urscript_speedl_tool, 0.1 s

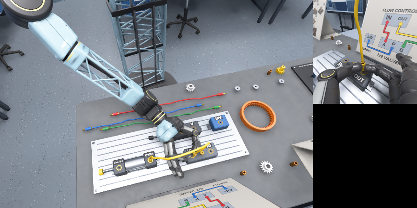R 131 700 185, 68 33 -65, -69 0 -72, 3, tips 0 -18 161, 30 95 176, 0 8 158, -30 94 176. Base. Camera 781, -1 86 51, 100 2 0

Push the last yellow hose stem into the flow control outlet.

speedl(in_tool([0.000, 0.000, 0.000, 0.00, 0.00, 0.00]), a=5)
rq_move(255)
set_thumb([0.000, 0.000, 0.000])
set_index([0.000, 0.000, 0.000])
set_middle([0.000, 0.000, 0.000])
set_ring([0.000, 0.000, 0.000])
set_base([0.000, 0.000, 0.00])
